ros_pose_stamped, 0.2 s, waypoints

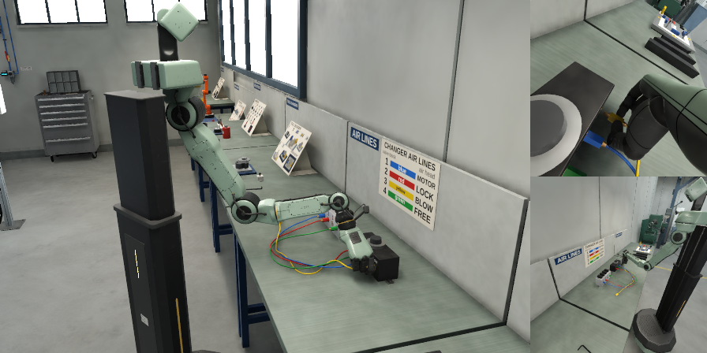R 386 -557 36, 20 2 -98, -51 -85 -12, 2, tips 24 40 129, 24 68 132, 8 54 75, -13 52 67. Base. Camera -817 -1240 848, 68 66 -32, 69 -73 -3
pose: {position: {x: 0.3859, y: -0.5573, z: 0.0358}, orientation: {x: -0.957, y: 0.273, z: -0.094, w: 0.037}}
gripper: {position: 0.0017}
thumb: {thumb_x: 0.0243, thumb_y: 0.0402, thumb_z: 0.1285}
index: {index_x: 0.0243, index_y: 0.0678, index_z: 0.1316}
middle: {middle_x: 0.0082, middle_y: 0.0543, middle_z: 0.0750}
ring: {ring_x: -0.0134, ring_y: 0.0521, ring_z: 0.0668}
base: {forward: 0.0000, left: 0.0000, turn_left: 0.000}

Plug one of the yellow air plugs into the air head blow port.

pose: {position: {x: 0.3916, y: -0.5624, z: 0.0358}, orientation: {x: -0.957, y: 0.272, z: -0.094, w: 0.037}}
gripper: {position: 0.0000}
thumb: {thumb_x: 0.0254, thumb_y: 0.0503, thumb_z: 0.1236}
index: {index_x: 0.0263, index_y: 0.0575, index_z: 0.1253}
middle: {middle_x: 0.0082, middle_y: 0.0545, middle_z: 0.0748}
ring: {ring_x: -0.0134, ring_y: 0.0521, ring_z: 0.0674}
base: {forward: 0.0002, left: 0.0000, turn_left: 0.000}
